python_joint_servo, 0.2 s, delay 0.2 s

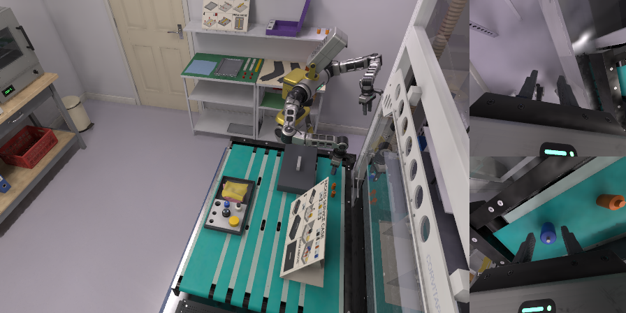R joints 77 65 -76 92 -95 92 16, 457 -375 39, 0 0 -100, 17 -98 0, 52. L joints 111 27 -92 107 -85 90 70, 427 61 181, 26 0 -97, -17 -98 -5, 40. Torso joints 414. Base. Camera 808 -1619 1370, -47 52 -71, 76 64 -4
right.servo_j([1.339, 1.135, -1.328, 1.604, -1.666, 1.608, 0.280])
right.gripper.move(0.052)
left.servo_j([1.940, 0.473, -1.600, 1.872, -1.477, 1.564, 1.223])
left.gripper.move(0.040)
torso.move(0.414)
base.move(0.000, 0.000, 0.000)

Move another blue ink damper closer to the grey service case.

right.servo_j([1.356, 1.136, -1.319, 1.606, -1.658, 1.632, 0.281])
right.gripper.move(0.025)
